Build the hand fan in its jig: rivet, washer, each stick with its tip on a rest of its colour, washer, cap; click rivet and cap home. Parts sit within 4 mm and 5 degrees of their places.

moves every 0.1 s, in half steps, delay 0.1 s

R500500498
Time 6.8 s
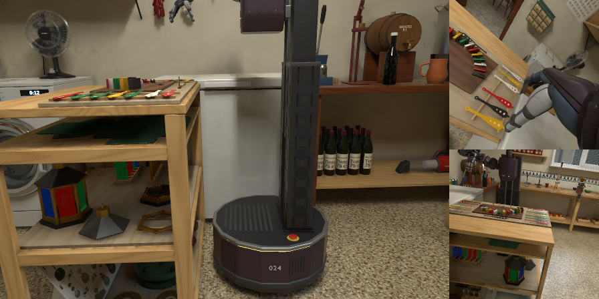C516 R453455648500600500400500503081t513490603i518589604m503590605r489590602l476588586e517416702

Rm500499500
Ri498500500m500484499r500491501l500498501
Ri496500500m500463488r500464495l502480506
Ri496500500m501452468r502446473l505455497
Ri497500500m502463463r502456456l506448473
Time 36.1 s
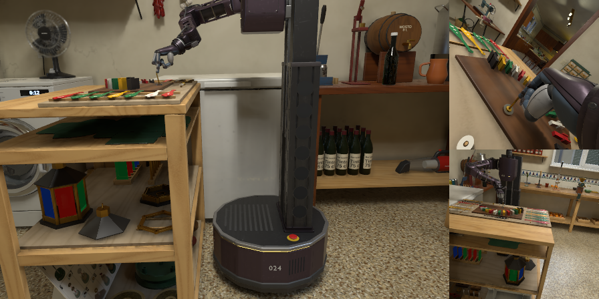C516 R437509575474593475416465458000t517537568i513546606m505537562r492534556l481533550e461452658

R500514500
R500510500i501492498
R500504500i502491497e498494494
R502502500i502490497e498492496
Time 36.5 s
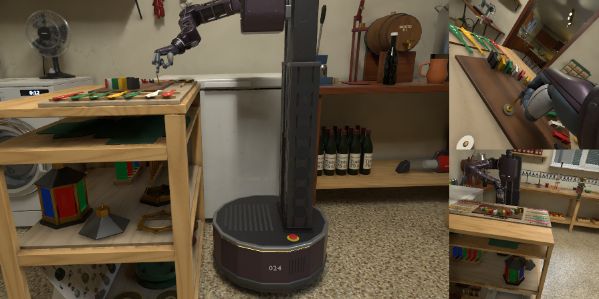C516 R437508575474593476416466458000t517537568i514543605m505537562r492534556l481533550e461451658

R502498500i502491497e498490496
R500496498i501494498
R500492498
R500486498502500498500i500496498
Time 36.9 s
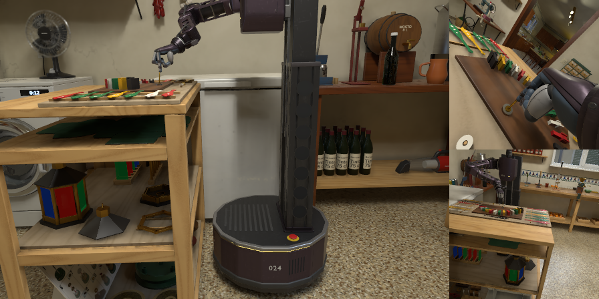C516 R437507575475594476416467457000t517537568i516535603m505537562r492534556l481533550e461449658

R500484496510502491500i499502501
R498486494517502483500
R493488490523502477500
R491490490526502472500i499503501
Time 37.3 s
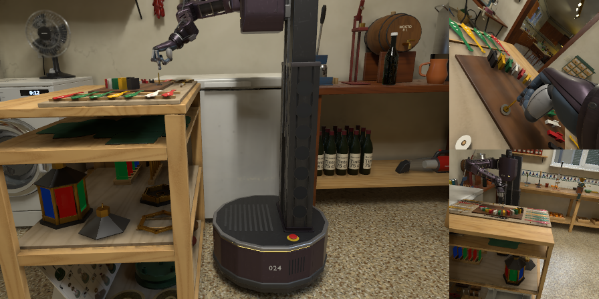C516 R436505574486598487412482456000t517537568i515538604m505537562r492534556l481533550e458442654

R493494490526502472500
R496500492523502477500e487448457
R498502494513502485500e494470470
R500500498
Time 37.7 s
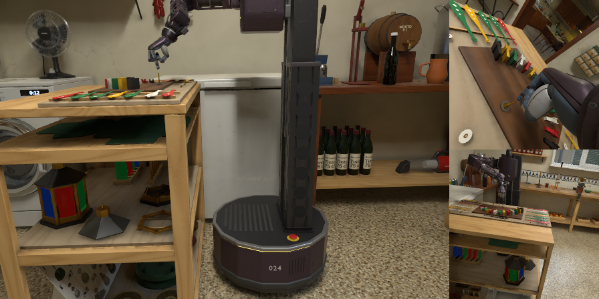C516 R436505574499600500410499456000t517537568i515539604m505537562r492534556l481533550e456432646

R502500500502500498500
R502496500
hold
hold
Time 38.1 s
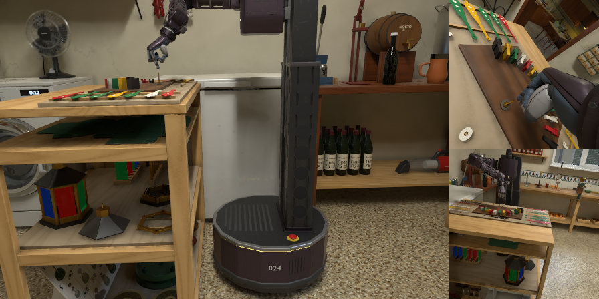C516 R436505574500600500410500456000t517537568i515539604m505537562r492534556l481533550e456432646

hold
Ri500502501
Rt500500506i499509502
Rt499493524i498524504
Rt497473536i498539502
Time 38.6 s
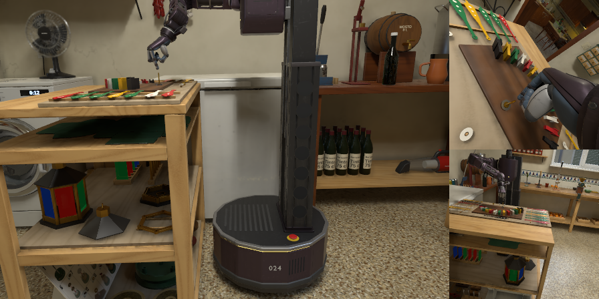C516 R436505574500600500410500456000t517537575i514548607m505537562r492534556l481533550e456432646

Rt496457529i499540497l501500500
Rt497460514i500528496
Rt498474501
Rt499489498
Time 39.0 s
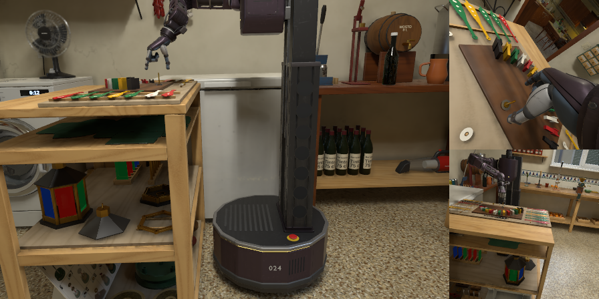C516 R436505574500600500410500456058t513492604i513588604m505537562r492533556l482532550e456432646

hold
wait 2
Rt500506501i500490501
R502502498t500511501i500484501
R502504498498500500500t500515501i500485501
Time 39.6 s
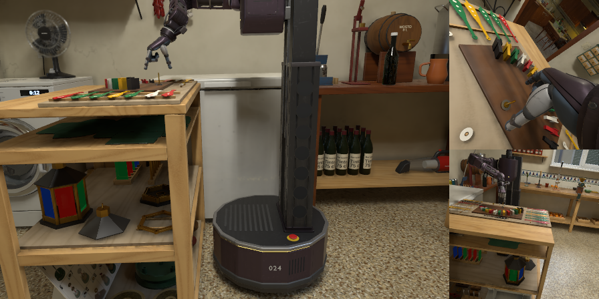C516 R436505574500600500410500456047t513497605i513576605m505537562r492533556l482532550e456432646

R502506498t500512500i500487500
R502506500t500511500i500487500
R502508498t500512500i500488500
R502510498t500512500i500488500
